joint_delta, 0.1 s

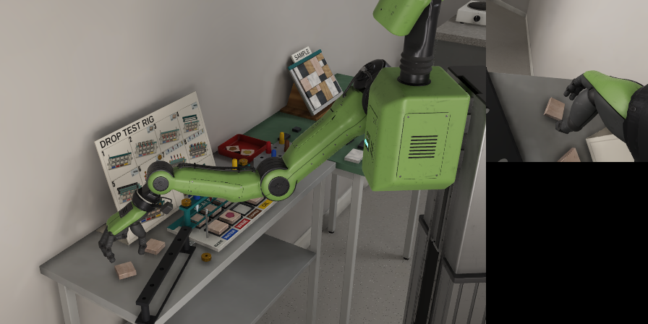R joints 43 -7 58 -65 -12, 704 -71 43, 0 -3 -100, 97 25 -1, 58, tips 15 10 124, 24 83 126, 6 83 125, -10 40 66. Torso joints 767. Base. Camera 474 1194 972, -5 -88 -47, -100 5 0

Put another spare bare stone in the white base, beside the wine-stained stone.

R516494451537494501t500500500i500499500r500500499 B500500500
